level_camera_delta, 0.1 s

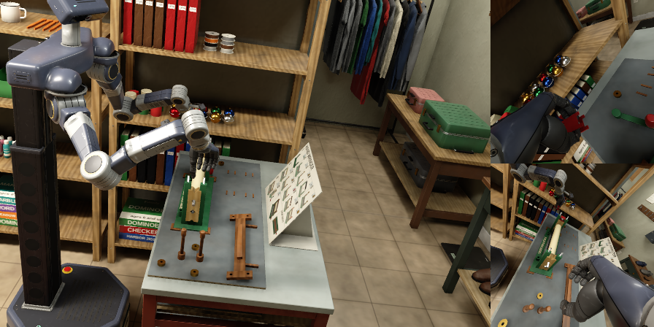R -49 756 1363, -2 100 0, 31 0 95, 42, tips 15 18 124, 21 75 125, 3 76 125, -12 76 122, -27 78 109. L -122 932 2044, 1 100 1, -38 1 -92, 14, tips 15 -32 123, 24 -62 125, 6 -62 124, -10 -42 56, -22 -42 51. Base. Camera 1114, 7 46 89, 99 -14 0

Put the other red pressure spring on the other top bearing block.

R500500500t500501500i500499500m500500500l500500500 L489494453500529501486t502484495i498507498m500508497r500500500l501501501 B500500500
